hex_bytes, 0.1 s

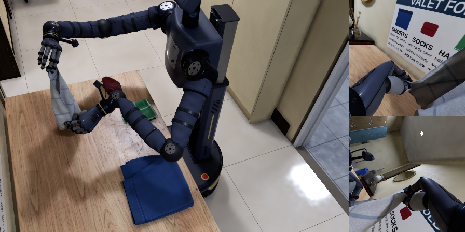R -418 866 995, -14 49 -86, 52 -70 -49, 0, tips 17 45 123, 23 52 126, 8 48 126, -13 47 122, -27 48 109. L -364 1068 901, -86 49 9, 17 12 98, 0, tips 15 -42 125, 22 -51 126, 3 -48 126, -12 -47 122, -28 -49 109. Base. Camera 2046, 5 74 67, 100 -6 0

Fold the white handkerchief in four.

7FE7D07EE7E98017F0FFF8008008008008008008008008008008008008008008007FE7CE7D57A878F874FFF800800800800800800800800800800800800800800800800800800
